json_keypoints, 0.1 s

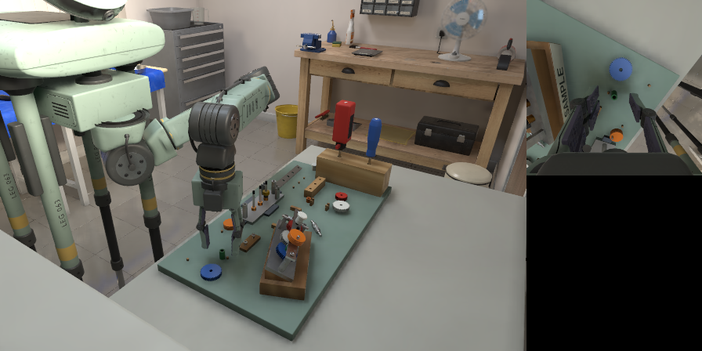R 553 -57 918, -1 1 -100, -90 -43 0, 50. Base. Camera 941 -519 1384, -47 75 -47, 84 54 1
{"arm": {"points": [554.4, -57.9, 1038.0, 584.9, -42.3, 917.8, 522.0, -72.1, 918.1]}, "base": [0.0, 0.0, 0.000]}

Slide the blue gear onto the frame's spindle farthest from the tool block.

{"arm": {"points": [559.4, -91.1, 1028.1, 591.2, -77.2, 908.1, 527.5, -105.3, 908.1]}, "base": [-0.1, 0.0, 0.000]}
